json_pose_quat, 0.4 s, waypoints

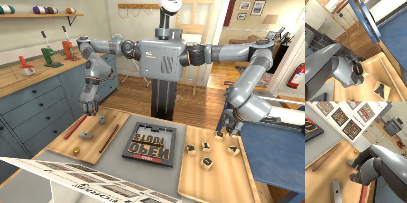R 505 -232 112, 0 -1 -100, 100 9 -1, 18, tips 17 29 124, 25 64 124, 6 64 124, -13 40 67. L 395 419 87, 1 0 -100, 99 15 1, 37, tips 17 -20 123, 26 -73 125, 6 -74 124, -13 -41 58. Base. Camera 945 200 538, -80 -23 -55, -29 96 2
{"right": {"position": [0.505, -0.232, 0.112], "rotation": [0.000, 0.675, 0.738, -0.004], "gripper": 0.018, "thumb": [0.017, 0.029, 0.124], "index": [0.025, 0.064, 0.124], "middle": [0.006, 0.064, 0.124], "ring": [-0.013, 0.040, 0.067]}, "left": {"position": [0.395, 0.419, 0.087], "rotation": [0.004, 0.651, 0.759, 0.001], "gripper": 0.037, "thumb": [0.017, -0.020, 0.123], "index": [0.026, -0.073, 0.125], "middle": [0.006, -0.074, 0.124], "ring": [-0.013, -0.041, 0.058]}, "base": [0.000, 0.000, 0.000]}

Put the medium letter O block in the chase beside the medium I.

{"right": {"position": [0.506, -0.232, 0.113], "thumb": [0.017, 0.030, 0.124]}, "left": {"position": [0.434, 0.327, 0.087], "rotation": [0.003, 0.645, 0.764, 0.000], "gripper": 0.023, "thumb": [0.018, -0.032, 0.121], "index": [0.025, -0.066, 0.124], "middle": [0.006, -0.067, 0.122], "ring": [-0.013, -0.042, 0.057]}}
